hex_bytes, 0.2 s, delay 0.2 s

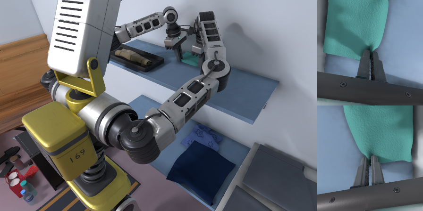R 191 416 819, 6 99 16, 64 -16 75, 7. L 95 415 893, 24 97 2, -62 17 -77, 4. Base. Camera 873, -2 63 78, 100 3 0

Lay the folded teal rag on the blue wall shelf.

7F87E37CB800800800EDC80781B7D980A7DF7EBF17800800800
